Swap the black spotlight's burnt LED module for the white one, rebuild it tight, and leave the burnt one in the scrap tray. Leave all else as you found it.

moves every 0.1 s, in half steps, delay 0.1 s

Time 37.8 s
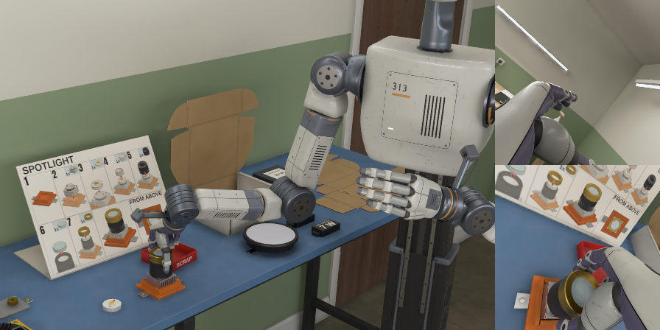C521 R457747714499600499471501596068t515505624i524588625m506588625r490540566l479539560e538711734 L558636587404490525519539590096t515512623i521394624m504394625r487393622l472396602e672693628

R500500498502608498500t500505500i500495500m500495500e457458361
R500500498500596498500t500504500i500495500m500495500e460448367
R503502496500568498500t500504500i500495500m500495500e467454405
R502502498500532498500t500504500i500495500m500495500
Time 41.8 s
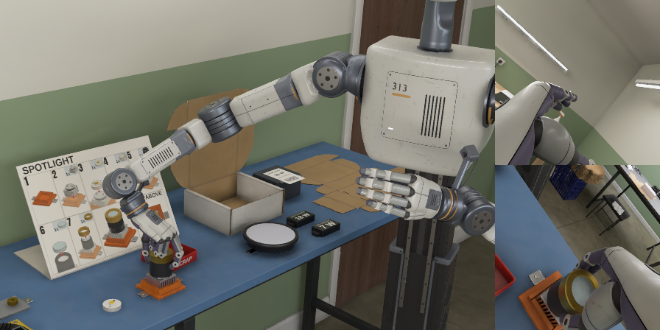C521 R457747714500600500596500473050t515514624i524579625m506579625r490542556l478542551e491669764 L558636587404490525519539590096t515512623i521394624m504394625r487393622l472396602e672693628

R502492500
hold
Rt503524496r500501500
hold
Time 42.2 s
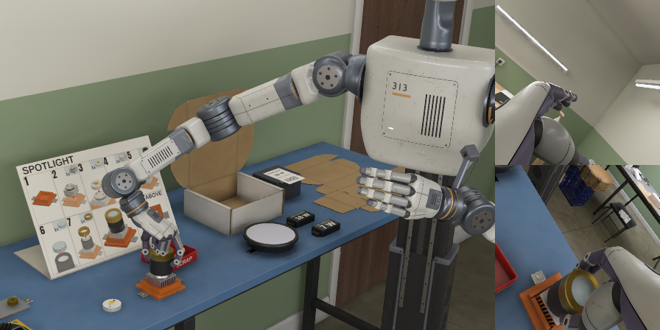C521 R458746714500600500597500477050t515514624i524579625m506579625r490542556l478542551e490668763 L558636587404490525519539590096t515512623i521394624m504394625r487393622l472396602e673692628

R498498498
hold
R500498500
R502490500
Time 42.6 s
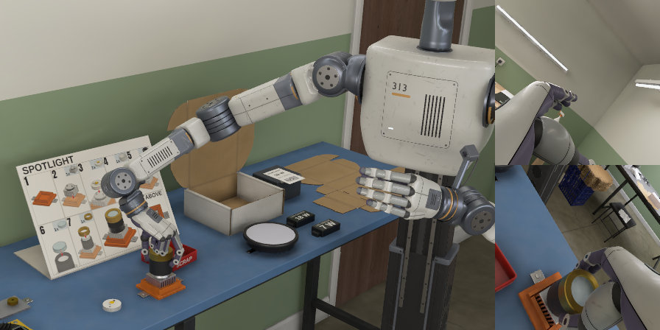C521 R457745714500600500597500477050t516514624i524579625m506579625r490543556l478542551e490668762 L558636587404490525519539590096t515512623i521394624m504394625r487393622l472396602e673692628

R500472500
R498450502
R495432503500504500500
R479434507500520500500
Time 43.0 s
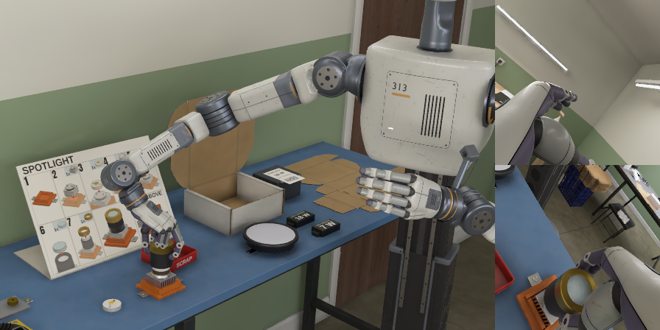C521 R457739714500600500597500476050t516514624i524580625m506577625r490543556l478542551e489666765 L558636587404490525519539590096t515512623i521394624m504394625r487393622l472396602e673692628

R453462516500546498500i498486498m500491498
R430494525500568498500
R419516529500576498500
R420534527500574500500
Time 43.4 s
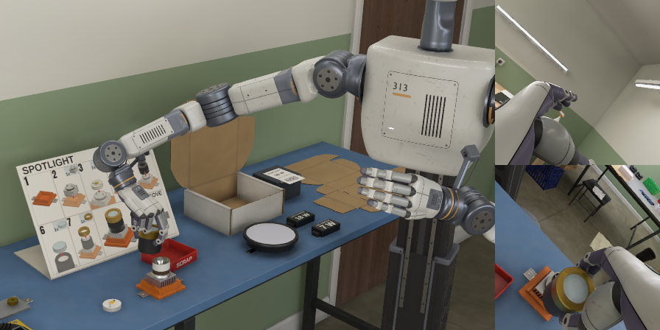C521 R447733717501600500584499445048t516514624i524580625m506575625r490543556l478542551e489661768 L558636587404490525519539590096t515512623i521394624m504394625r487393622l472396602e673692628

R424552524502570502500
R439568520502560502500
R458576512500542502500
R475576507500524500500
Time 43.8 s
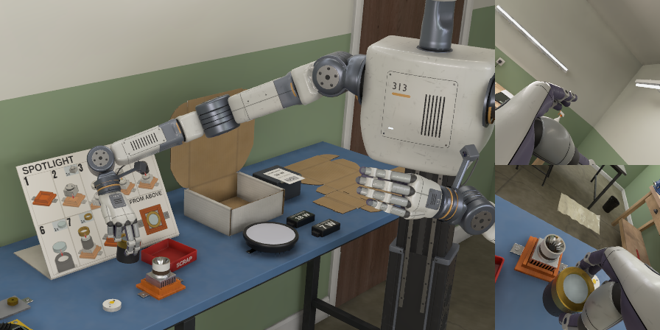C521 R433743722501600500551500414048t516514624i524580625m506575625r490543556l478542551e489667763 L558636587404490525519539590096t515512623i521394624m504394625r487393622l472396602e673692628

R490566501
R496554499502502502500
R498538500m501494499
R500524498t500513498i499492499m500497499e485490435
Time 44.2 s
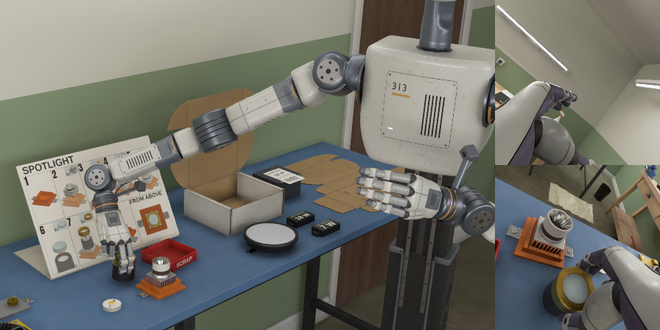C521 R431755723501600500544499410048t516514624i524580625m506575625r490543556l478542551e488672749 L558636587404490525519539590096t515512623i521394624m504394625r487393622l472396602e672693628

Rt500501500i500499500m500499500e490490458
R502506498t500498500i500502500m500502500
Rt501496500i500504500m500504500
Rt500492500i500509500m500512500r500499502l500499501
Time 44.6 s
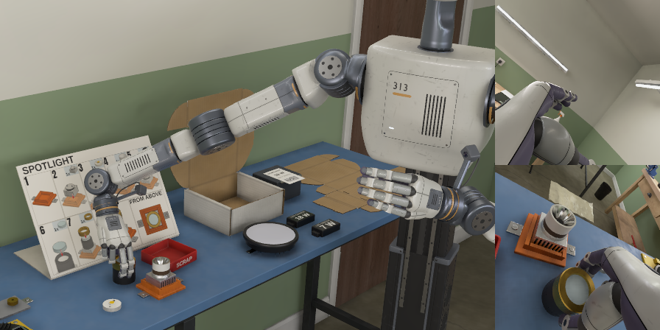C521 R431757722500600500545500410052t515512624i524581625m506576625r490543556l478542551e486670740 L558636587404490525519539590096t515512623i521394624m504394625r487393622l472396602e673692628

Rt500488500i499513500m500515500l500499504
Rt500492500i499507500m500511500r500498506l500499503
R502500500t500496500r500499504l501499505
hold
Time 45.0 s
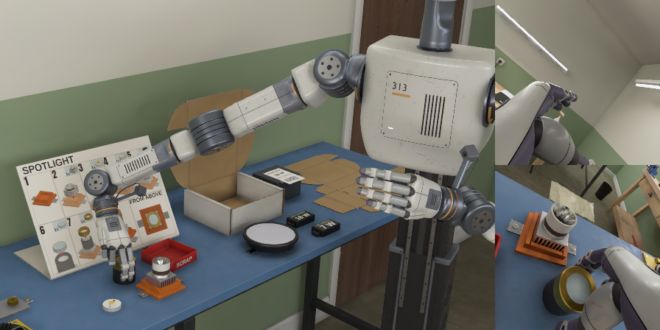C521 R431758723500600500545500411075t515502624i524592625m506591625r490541560l478541554e486670740 L558636587404490525519539590096t515512623i521394624m504394625r487393622l472396602e673692628

Rt500501500r500500502l500500503
Rr500500502l500500502
Rr500500502
Rr500500502
Rr500500502l501500501
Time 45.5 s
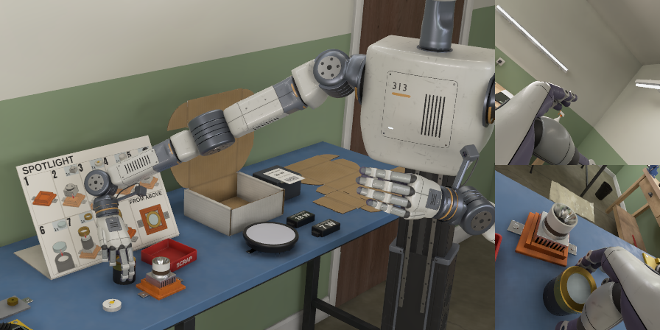C521 R431758723500600500545500411074t515502624i524592625m506591625r490541564l478540558e486671740 L558636587404490525519539590096t515512623i521394624m504394625r487393622l472396602e673692628

hold
R498498500r500500502
R496486501l500499501e508508544
R498470502e517508581
R503456505
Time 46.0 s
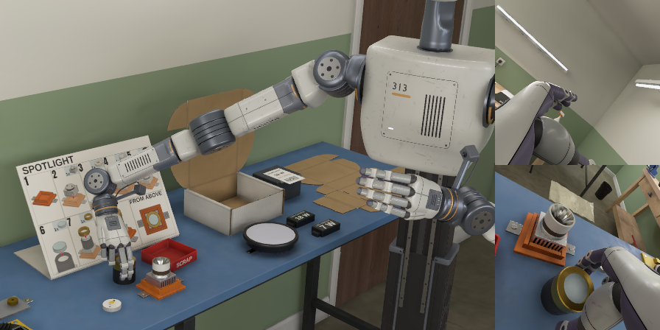C521 R430757722500600500545500410074t515502624i524592625m506591625r490541566l479540559e487671743 L558636587404490525519539590096t515512623i521394624m504394625r487393622l472396602e673692628

R506444503497502506500
R508440499496502512500
R515444496498504516500t500505500i500495500m500495501
R525460491496506518500e532470591
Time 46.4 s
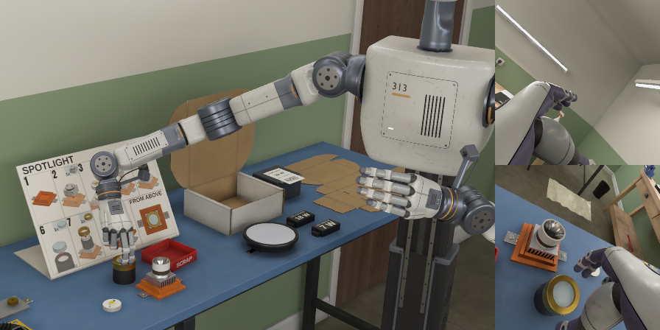C521 R431745723494600500544502410074t515502624i524591625m506591625r490541566l478539560e491669764 L558636587404490525519539590096t515512623i521394624m504394625r487393622l472396602e673693628

R534474490495508520500t500505500i500495500m500495500e543486583
R536482491495510522500t499505500i500495500m500495500e550500574
R536484491495510524500t500502500i500498500m500499500e554510564
R544484488493514519500t500510500i500495500m500495500r500500498l501500498e559512559
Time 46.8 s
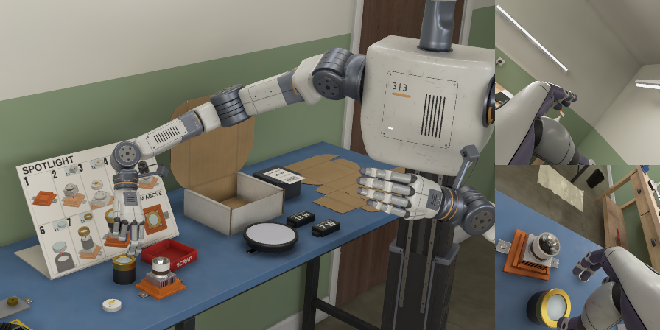C521 R437740720480598498538505408061t515509624i523585625m506584625r490541566l478539560e498665781 L558636587404490525519539590096t515512623i521394624m504394625r487393622l472396602e673692628

R563486480493518509500t500504500i500498500m500498500r500500499l501500500
R574490478494520501500t500511499i500494500m500494499r500500498l500501498
R572498478492518499500t500497500i500501500m500501500r500500501l500500501
R559504480492514499500
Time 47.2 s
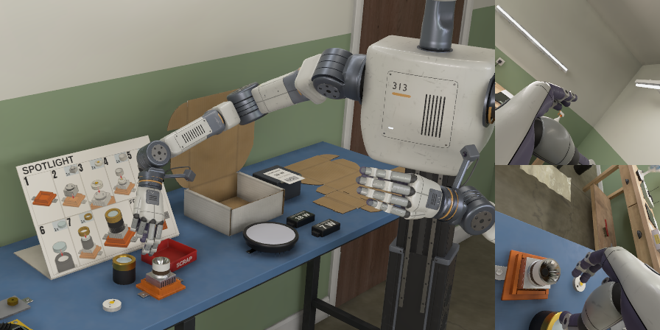C521 R449737717474596496526503403048t515517624i523580625m506580625r490541565l479539558e509666792 L558636587404490525519539590096t515512623i521394624m504394625r487393622l472396602e673692628

R547510484494508501500
R530510490498504502500
R515506496
hold
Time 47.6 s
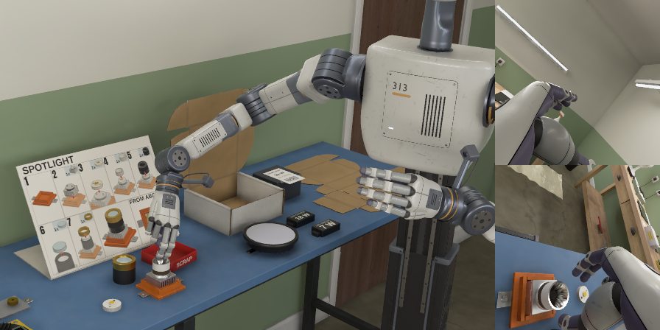C521 R458739714473596495520500402056t515511624i523583625m506583625r490541566l479539560e516668796 L558636587404490525519539590096t515512623i521394624m504394625r487393622l472396602e673692628

hold
hold
R502520500
R504540501
R502546500
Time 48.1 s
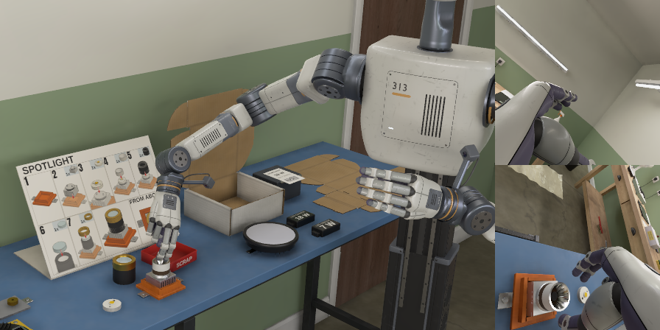C521 R458739714473596495520500402056t515511624i523583625m506583625r490541566l479539560e516668796 L558636587404490525519539590096t515512623i521394624m504394625r487393622l472396602e673692628

R500536500
R500522500e501506496
hold
hold
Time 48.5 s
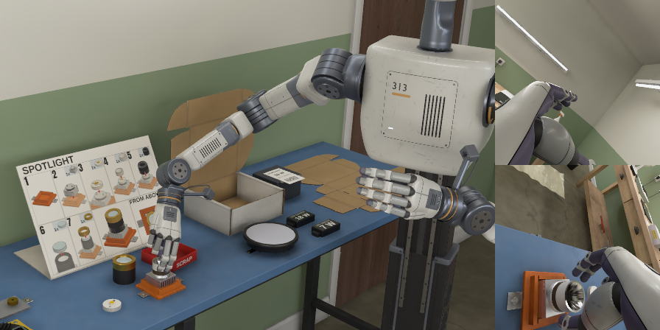C521 R458747714473596495520500402056t515511624i523583625m506583625r490541566l479539560e517672794 L558636587404490525519539590096t515512623i521394624m504394625r487393622l472396602e673692628

Rt500505500i500495500m500495500
hold
Rt500505500i500495500m500495500
Rt500504500i500495500m500495500
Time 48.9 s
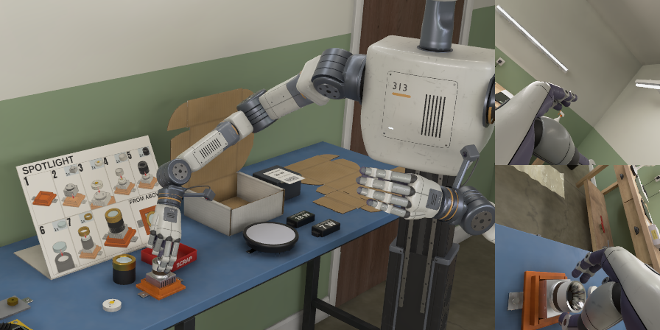C521 R458748714473596495520500402050t515514625i523579625m506579625r490541566l479539560e517672794 L558636587404490525519539590096t515512623i521394624m504394625r487393622l472396602e673692628

Rt500504500i500495500m500495500
Rt500504500i500495500m500495500
Rt500504500i500495500m500495500
Rt500499500i500495500m501500500
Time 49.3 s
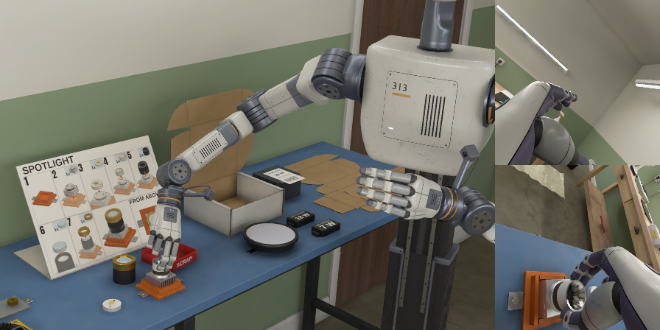C521 R458748714473596495520500402041t515518625i523574625m506574625r490541566l479539560e517672794 L558636587404490525519539590096t515512623i521394624m504394625r487393622l472396602e673692628

Rt500501500i500499500m500499500
Rt500507499i500499500m500498499r500500499l500500499
Rt501513498i500497499m500495498r500500497l501500497
Rt500510498i500497499
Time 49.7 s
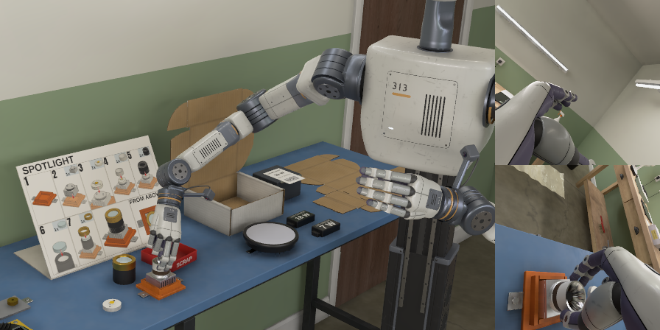C521 R458748714473596495520500402040t515518625i524572626m506573626r490541566l479539559e517672794 L558636587404490525519539590096t515512623i521394624m504394625r487393622l472396602e673692628

Rt500509499i499495499m500494499r500500497
Rr500500497l501500497
Rt500509499
Rt501510498r500500497
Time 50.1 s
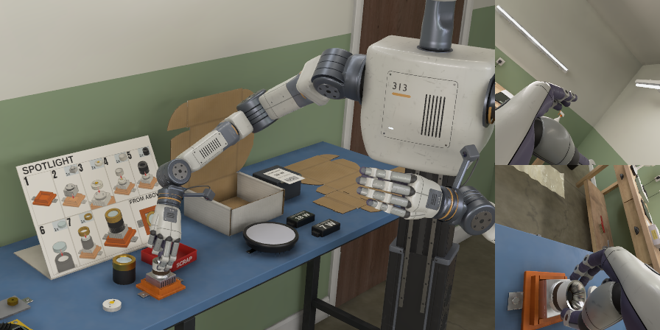C521 R458748714473596495520500402038t515519625i524572625m506572625r490540562l479539556e517672794 L558636587404490525519539590096t515512623i521394624m504394625r487393622l472396602e673692628

Rt501511498r500500497l500500498
Rl500500498
R502490502r500501497l500501498
R508472503i500495499m500494498
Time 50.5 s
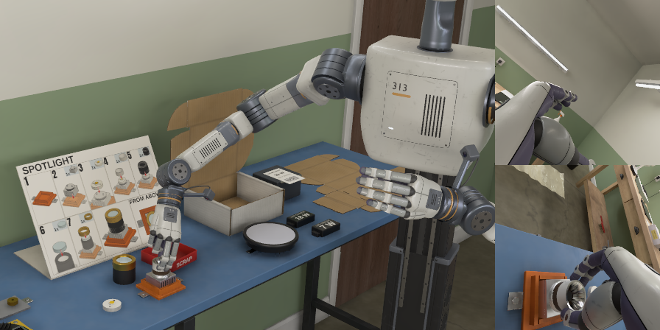C521 R458748714473596495520500402038t516519624i523572625m506572626r490540559l479539553e517672794 L558636587404490525519539590096t515512623i521394624m504394625r487393622l472396602e673692628

R529466508500502500500t500511498l500501499
R564478519500504500500t500512498r500501499l500501499
R591502529500504500500e577502543
R603520530500504500500i499495499r499501499l500501499e600522536
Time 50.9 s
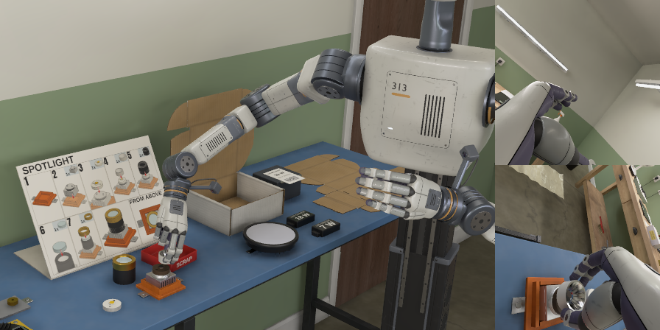C521 R464743716473596495519500402038t515519624i524572625m506572625r490541557l479540552e521668799 L558636587404490525519539590096t515512623i521394624m504394625r487393622l472396602e673692628

R593540527500504500500r499501499e592526523
R574558520500504500500t501513498l500501500e567522511
R545566512r500501499
R522566505
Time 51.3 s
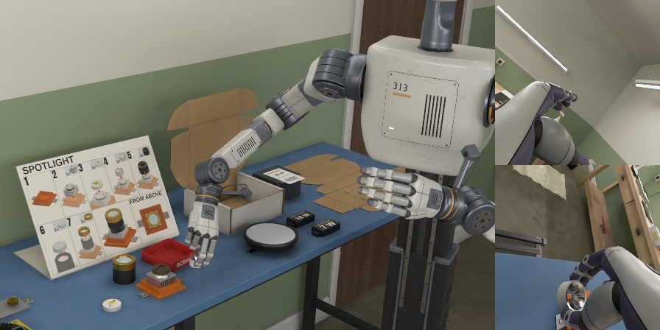C521 R483750721472596496516500401038t515519624i524572625m506572625r490542556l478541551e538672804 L558636587404490525519540590096t515512623i521394624m504394625r487393622l472396602e673693628

R506554501
R502540500
R500522500t500506499i500497499m500497499
R500510500t500499500i500499500m500499500
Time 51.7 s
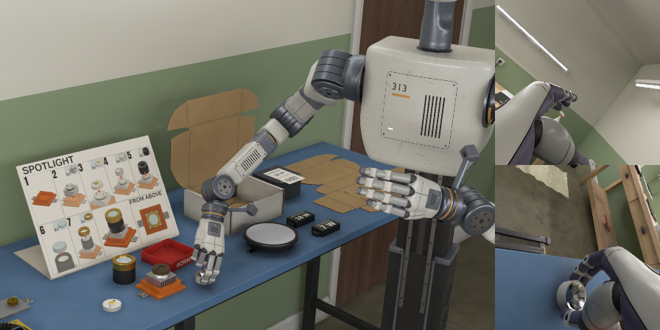C521 R485760722473596496516500401037t515520624i524572625m506572625r490543556l478542551e540677802 L558636587404490525519539590096t515512623i521394624m504394625r487393622l472396602e672693628

Rt500498500i500502500m500502500
Rt500496500i500504500m500504500
Rt500491500i500511500m500511500r500499502l500499501
Rt500492500r500497503l500500503
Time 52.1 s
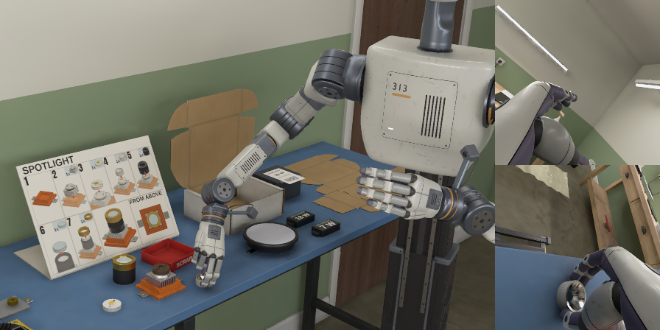C521 R485762722473596496516500401042t515517625i524574625m506574626r490543556l478542551e540678801 L558636587404490525519539590096t515512623i521394624m504394625r487393622l472396602e672693628

Rt500495500m500506500r500498506l500499503
Rt500499500i500502500r500499504l501498506
Rt500501500
Rr500500502l500500503
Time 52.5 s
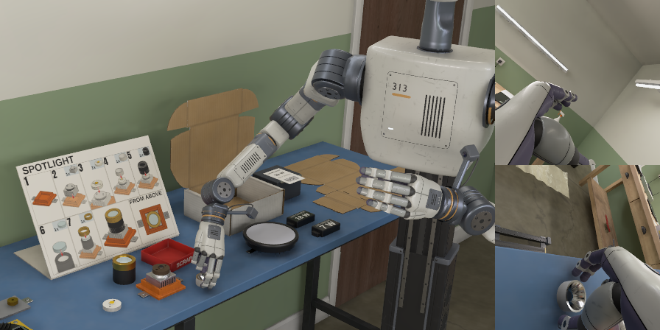C521 R485762722473596496516500401058t515510625i524583625m506583626r490540561l478540555e540678801 L558636587404490525519539590096t515512623i521394624m504394625r487393622l472396602e672693628

Rr500500502l500500502
Rr500500502
Rr500500502
Rr500500502l501500501
Rr500500502
R500496500
R500472500
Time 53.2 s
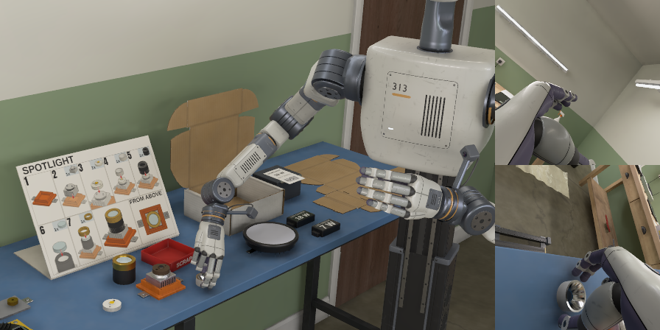C521 R485762722473596496516500401057t515511625i524583625m506583626r490540565l479539559e540678801 L558636587404490525519539590096t515512623i521394624m504394625r487393622l472396602e672693628

R494446499498502500500
R473424494495516495500
R448418485491530491500
R418432477489544490500
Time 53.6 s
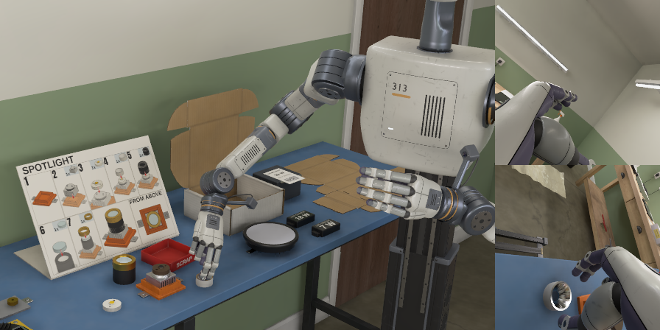C521 R484753721473596495512499401057t515511625i524583625m506583626r490540566l479539559e540674803 L558636587404490525519539590096t515512623i521394624m504394625r487393622l472396602e672693628

R403460473489550490500
R405484473495546479500
R420498477498534469500
R440506482502522468500
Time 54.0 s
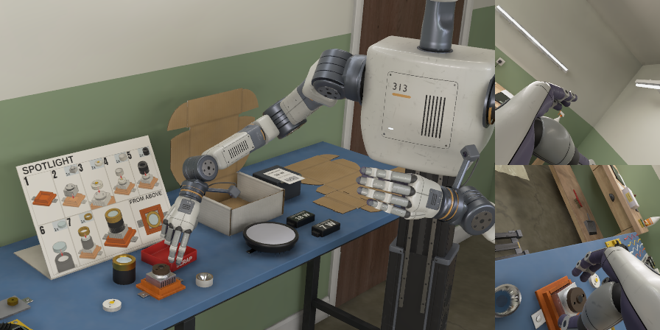C521 R467743716482598496481493402057t515511625i524583625m506583626r490540566l479539559e533678798 L558636587404490525519539590096t515512623i521394624m504394625r487393622l472396602e672693628

R455508488502514474500
R475504492502508486500
R492502497501502494500
hold
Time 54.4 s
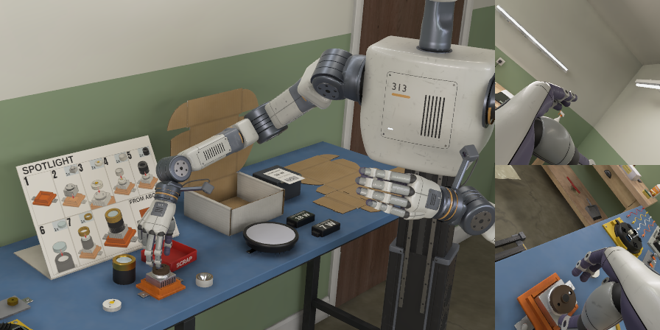C521 R457744714499600499468498405057t515511625i524583625m506583626r490540566l479539559e522679792 L558636587404490525519539590096t515512623i521394624m504394625r487393622l472396602e672693628

hold
hold
R502516502
R504530503
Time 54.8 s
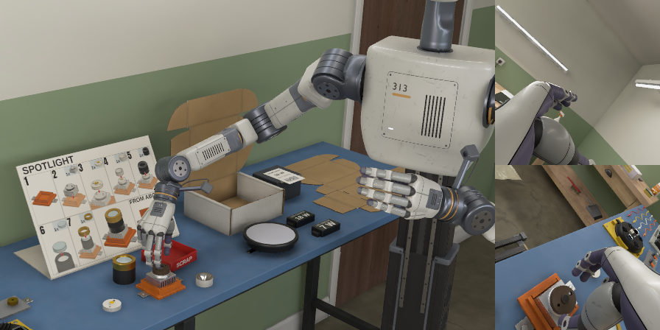C521 R457744713500600499469499405057t515511625i524583625m506583626r490540566l479539559e521679791 L558636587404490525519539590096t515512623i521394624m504394625r487393622l472396602e672693628

R504534503
R502528500
R500516500
hold
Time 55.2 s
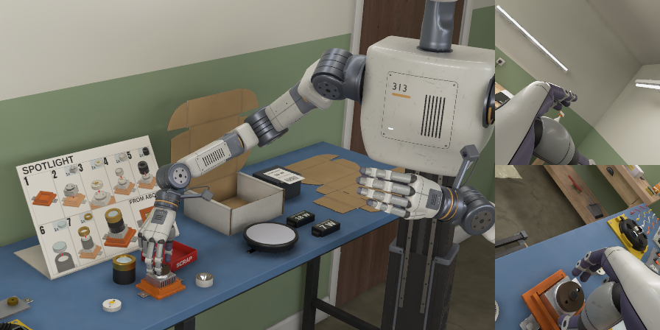C521 R458750714500600499469499405057t515511625i524583625m506583626r490540566l479539559e522681790 L558636587404490525519539590096t515512623i521394624m504394625r487393622l472396602e672693628

hold
R500500500t500505500i500495500m500495500
hold
Ri500495500m500495500
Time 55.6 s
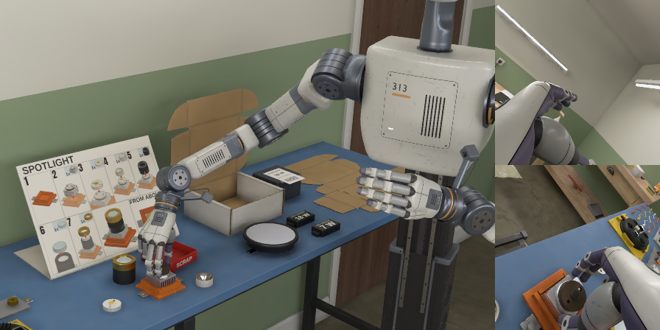C521 R458751714500600499469499405053t515513625i524581625m506581626r490540566l479539559e522681790 L558636587404490525519539590096t515512623i521394624m504394625r487393622l472396602e672693628

Rt500504500i500495500m500494500
Rt500504500i500495500m500494500
Rt500504500i500495500m500494500
Rt500504500i500495500m500499500
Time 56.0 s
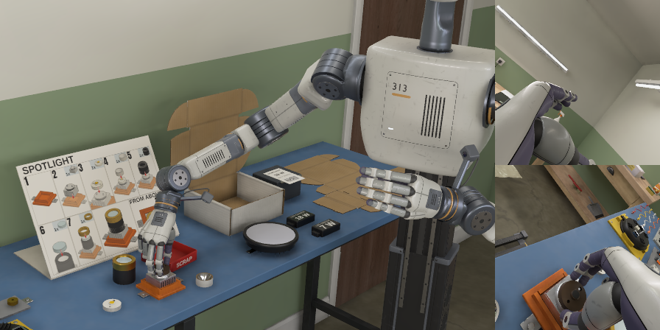C521 R458751714500600499469499405042t515518625i524575625m506574626r490540566l479539559e522681790 L558636587404490525519539590096t515512623i521394624m504394625r487393622l472396602e672693628

Rt500499500i500495500
Rt500501500i500499500m500498499
Rt500507499i499498500m500495499r500500499l500500499
Rt500512498i499496499m500493498r500500497l500500497
hold
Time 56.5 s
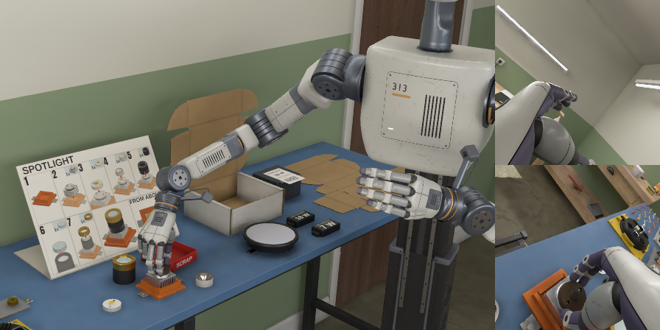C521 R458751714500600499469499405039t515518625i524572626m506573626r490540565l479540559e522681790 L558636587404490525519539590096t515512623i521394624m504394625r487393622l472396602e672693628

Rt501512498i500494499m500493498r500500497
Rr500500497l501501498
Ri499494499l501501498
Rm500492498r500500497l501501498
Rt500512498r500500497l500500498
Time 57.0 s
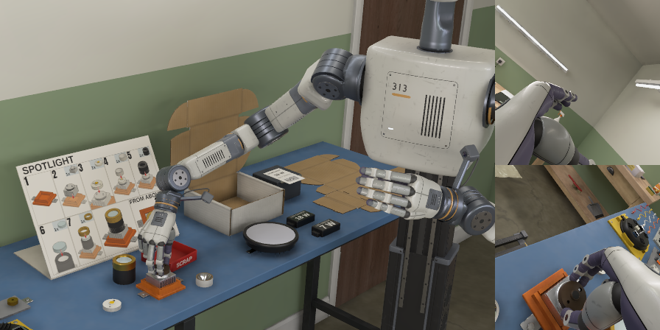C521 R458751714500600499469499405038t515519624i524572626m506573625r490540561l479540555e522681790 L558636587404490525519539590096t515512623i521394624m504394625r487393622l472396602e672693628

Rl500500498
R500490500t500513498i499494499r500501497l500500498
R500472500l500501498
R503464510501508510500t501514497
